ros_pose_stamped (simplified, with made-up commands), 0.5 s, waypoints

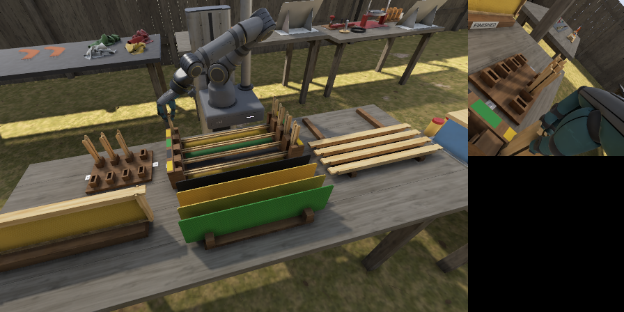R 288 -253 159, 3 -7 -100, -2 -100 7, 6, tips 10 29 106, 18 47 106, 4 47 106. Base. Camera 1029 -165 613, -71 16 -69, 24 97 -3
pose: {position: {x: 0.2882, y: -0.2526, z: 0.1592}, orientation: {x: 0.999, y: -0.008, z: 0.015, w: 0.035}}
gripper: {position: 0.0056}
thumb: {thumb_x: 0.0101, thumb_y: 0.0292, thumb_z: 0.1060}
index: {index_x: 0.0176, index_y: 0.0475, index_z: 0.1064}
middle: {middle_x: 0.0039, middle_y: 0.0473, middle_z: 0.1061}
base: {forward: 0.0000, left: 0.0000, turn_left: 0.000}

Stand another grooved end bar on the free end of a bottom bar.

pose: {position: {x: 0.2882, y: -0.2534, z: 0.1770}, orientation: {x: 0.999, y: -0.008, z: 0.014, w: 0.034}}
gripper: {position: 0.0135}
thumb: {thumb_x: 0.0104, thumb_y: 0.0254, thumb_z: 0.1061}
index: {index_x: 0.0177, index_y: 0.0520, index_z: 0.1063}
middle: {middle_x: 0.0039, middle_y: 0.0522, middle_z: 0.1062}
base: {forward: -0.0001, left: 0.0001, turn_left: 0.000}
